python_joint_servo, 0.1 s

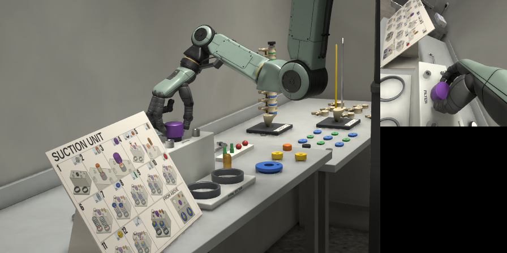R joints 24 0 111 34 -95 -60, 492 -55 185, -1 0 -100, 73 69 -1, 53, tips 20 20 149, 31 92 150, 9 92 150, -13 48 80. Torso joints 818. Base. Camera -186 1564 568, 35 -91 -22, -93 -35 -4
arm.servo_j([0.424, 0.005, 1.939, 0.588, -1.656, -1.041])
arm.gripper.move(0.053)
arm.move_thumb(0.020, 0.020, 0.149)
arm.move_index(0.031, 0.092, 0.150)
arm.move_middle(0.009, 0.092, 0.150)
arm.move_ring(-0.013, 0.048, 0.080)
torso.move(0.818)
base.move(0.000, 0.000, 0.000)

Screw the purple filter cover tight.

arm.servo_j([0.430, 0.115, 1.806, 0.671, -1.852, -1.336])
arm.gripper.move(0.052)
